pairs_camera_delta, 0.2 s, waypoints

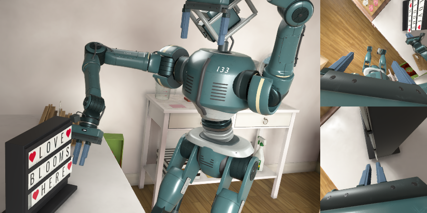R -280 189 1237, -21 95 -23, -97 -17 19, 15. L 118 -194 1011, -11 95 28, -79 -26 56, 110. Base. Camera 637, 11 -95 -28

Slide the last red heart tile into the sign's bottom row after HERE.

R: position x=+0 y=+5 z=-15 rotation rx=-0.9 ry=-0.2 rz=+0.2 | L: position x=+0 y=+0 z=+0 | base forward=+0 left=+0 turn_left=+0.0
